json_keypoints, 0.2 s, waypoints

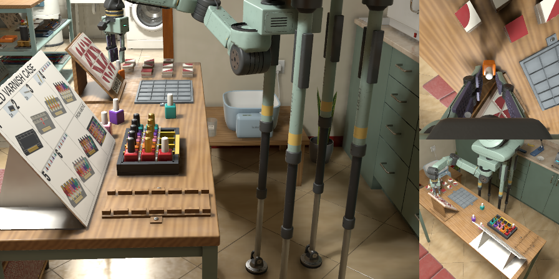R 646 -274 87, 0 0 -100, -74 68 0, 27. Base. Camera 737 1594 562, -21 -89 -40, -97 23 1
{"arm": {"points": [646.4, -274.6, 206.8, 663.6, -290.3, 86.7, 628.9, -258.5, 86.8]}, "base": [0.0, 0.0, 0.000]}

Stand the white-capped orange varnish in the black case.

{"arm": {"points": [646.5, -274.1, 188.2, 663.8, -289.7, 68.2, 629.0, -257.9, 68.3]}, "base": [0.0, -0.4, 0.000]}
